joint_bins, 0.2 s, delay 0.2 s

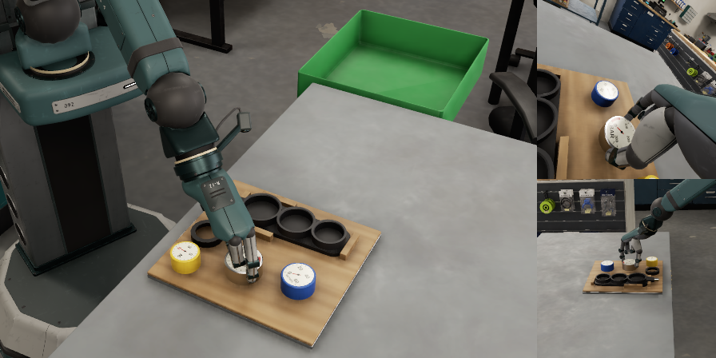R joints 2 33 95 15 14, 699 -3 38, 3 14 -99, 97 -23 0, 32, tips 15 14 124, 15 78 125, 6 45 64. Torso joints 479. Camera 1266 -374 726, -63 46 -63, 59 81 0

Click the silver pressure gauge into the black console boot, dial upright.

127 128 126 130 101 45 128 128 128 128 128 128 128 128 128 128
